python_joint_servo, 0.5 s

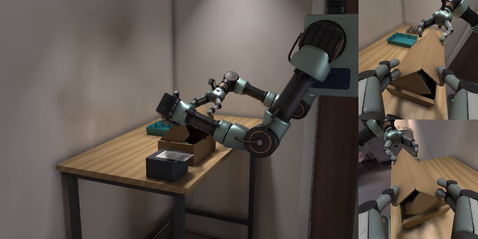R joints 17 11 94 72 -84 28, 562 -98 172, 27 87 -41, 95 -30 -1, 76, tips 0 -48 145, 12 46 146, -12 46 146. L joints 21 9 89 71 -87 25, 568 82 172, 20 -89 -41, -97 -23 2, 77, tips 0 48 145, 12 -46 146, -12 -46 146. Torso joints 723. Base. Camera -41 1454 537, 40 -89 -24, -91 -41 -1
right.servo_j([0.305, 0.196, 1.643, 1.260, -1.458, 0.485])
right.gripper.move(0.076)
right.move_thumb(0.000, -0.048, 0.145)
right.move_index(0.012, 0.046, 0.146)
right.move_middle(-0.012, 0.046, 0.146)
left.servo_j([0.369, 0.150, 1.555, 1.247, -1.523, 0.429])
left.gripper.move(0.077)
left.move_thumb(0.000, 0.048, 0.145)
left.move_index(0.012, -0.046, 0.146)
left.move_middle(-0.012, -0.046, 0.146)
torso.move(0.723)
base.move(0.000, 0.000, 0.000)

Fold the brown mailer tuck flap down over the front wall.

right.servo_j([0.288, 0.181, 1.621, 1.253, -1.441, 0.298])
right.gripper.move(0.070)
right.move_thumb(0.000, -0.048, 0.146)
right.move_index(0.012, 0.039, 0.146)
right.move_middle(-0.012, 0.039, 0.146)
left.servo_j([0.354, 0.137, 1.531, 1.237, -1.509, 0.242])
left.gripper.move(0.071)
left.move_thumb(0.000, 0.049, 0.145)
left.move_index(0.012, -0.039, 0.146)
left.move_middle(-0.012, -0.039, 0.146)
